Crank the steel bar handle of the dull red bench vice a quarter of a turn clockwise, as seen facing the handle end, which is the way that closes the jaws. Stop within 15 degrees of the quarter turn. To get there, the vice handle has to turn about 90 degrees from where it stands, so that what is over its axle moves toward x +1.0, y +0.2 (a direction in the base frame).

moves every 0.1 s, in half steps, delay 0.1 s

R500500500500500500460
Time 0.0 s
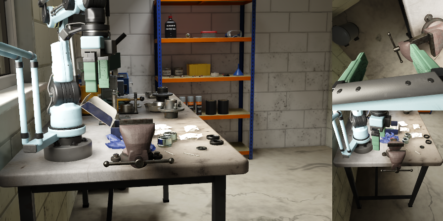C510 R454529494500600500514500599094

R500510500500498500460
R500526500500496500460
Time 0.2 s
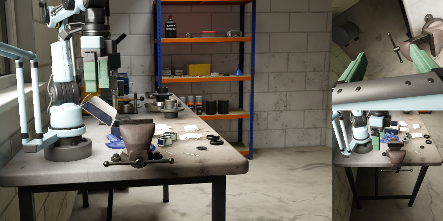C510 R454529494500600500514500599094

R502550501500494500500
R504572502500490500500
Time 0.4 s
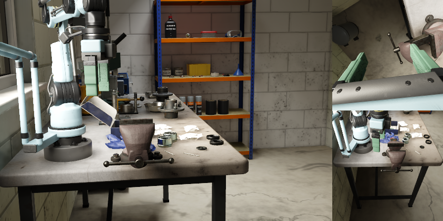C510 R454532494500600500512500599094

R506588502500488500460
R506596500500486500471
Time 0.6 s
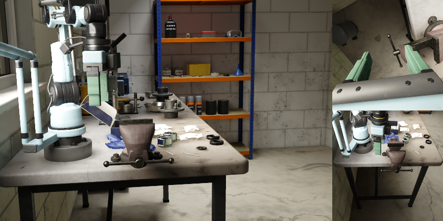C510 R454540494500600500508500600066

R506600500500486500500
R506600500500486500500
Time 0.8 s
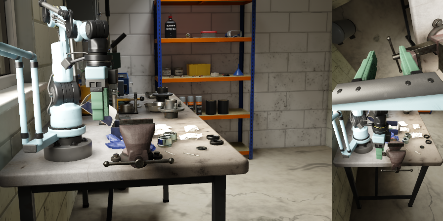C510 R455550494500600500504500600044

R506600502500486500500
R504600502500486500500
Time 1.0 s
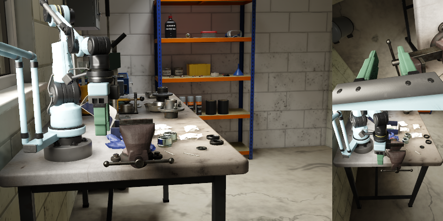C510 R456560494500600500499500600044

R502594501500488500500
R502580501500490500500
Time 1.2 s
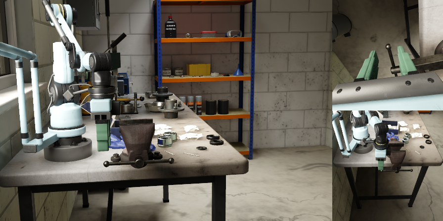C510 R456570494500600500494500600044

R502562501500492500500
R500544500500494500460
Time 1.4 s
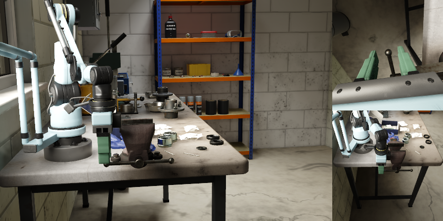C510 R456578494500600500491500600044

R500528500500496500460
R500514500500498500460
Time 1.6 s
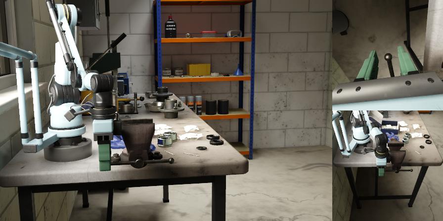C510 R456582494500600500489500599044

R500506500500500500460
hold
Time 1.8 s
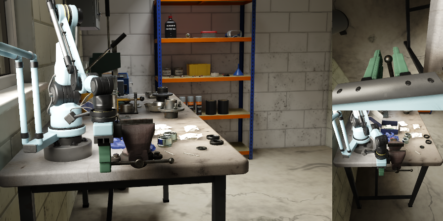C510 R456583494500600500488500599019

hold
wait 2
R501490498
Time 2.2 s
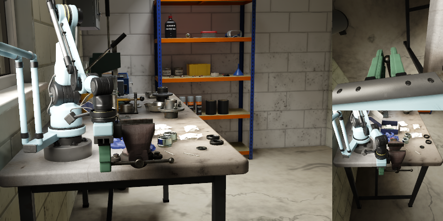C510 R456583494500600500488500599016

R502480501
R506466502
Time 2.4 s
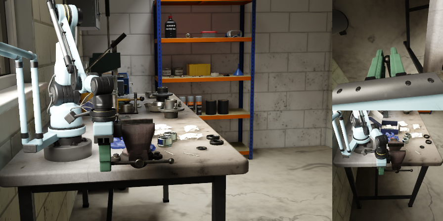C510 R456582494500600500488500599017

R510456502
R518450503
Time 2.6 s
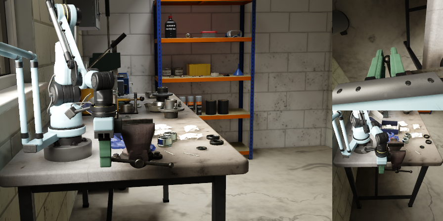C510 R457578494499600500489500599017

R526448504
R534448505
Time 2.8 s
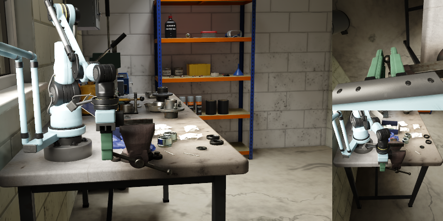C510 R458574495499600500489500599017

R543452507
R551458508
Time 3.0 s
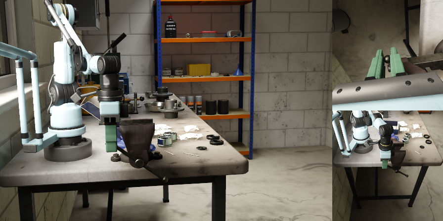C510 R462568495499600500489500599017

R555466507
R555476507
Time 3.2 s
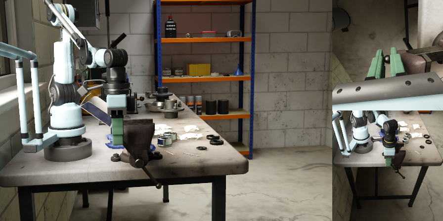C510 R466564496499600499489500599017

R551484508
R545492507
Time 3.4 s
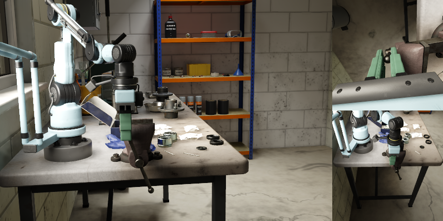C510 R471562496499600500489500599017

R536496506501500498510
R528500505
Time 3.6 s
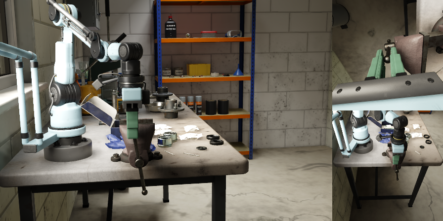C510 R476561497499600500489500599017

R520502504
hold
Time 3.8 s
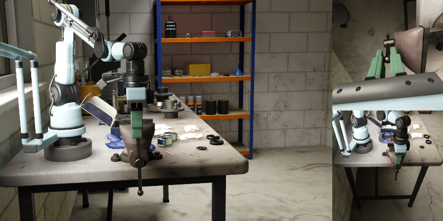C510 R478561497499600500489500599017

hold
hold
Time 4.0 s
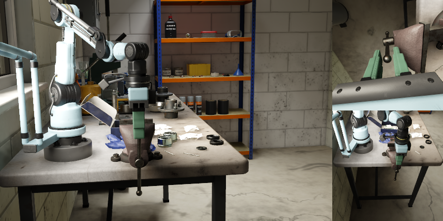C510 R479561497500600500489500599027

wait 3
R501480498
R502460496500500500540
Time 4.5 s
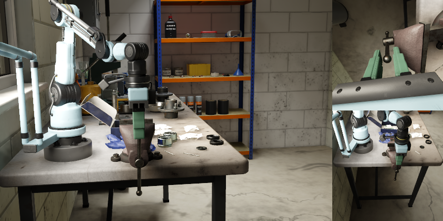C510 R479561497500600500489500599027

R500434494500500500540
R499422491500500500540
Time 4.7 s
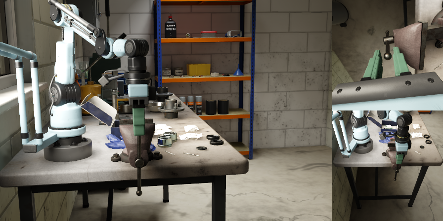C510 R479558497500600500489500599027

R500426489500500500540
R502446490500500500540
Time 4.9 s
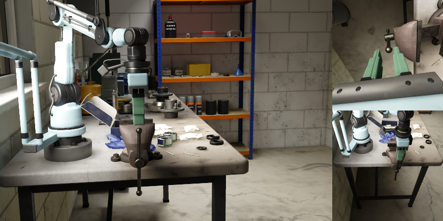C510 R479550496500600500489500599034

R500470494500500500540
R499488497500500500532
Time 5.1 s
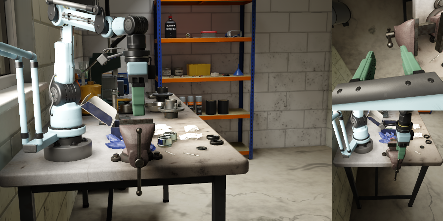C510 R479544495500600500489500599062

hold
hold
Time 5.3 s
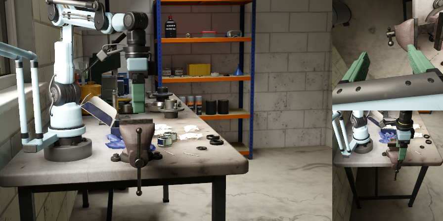C510 R479542495500600500489500599091

hold
hold
